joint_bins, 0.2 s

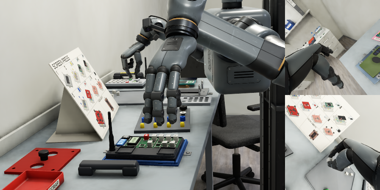R joints -21 49 36 138 68 -86 3, 400 -420 133, -2 1 -100, 98 20 -1, 1, tips 16 33 124, 24 57 125, 6 43 69, -13 41 61. L joints -42 61 64 134 53 -105 61, 283 597 249, -1 2 -100, -39 -92 -2, 96, tips 17 13 122, 29 -106 123, 6 -107 125, -18 -107 121. Torso joints 637. Base. Camera 297 1381 460, 4 -97 -23, -100 -2 -6

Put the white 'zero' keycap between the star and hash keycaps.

153 145 98 123 141 131 122 0 128 128 128 128 128 128 128 128 128 128 128 128 128 128 128 128 128 128 128 255 128 128 128 128 128 128 128 128 128 128 128 128 128 128 128 128
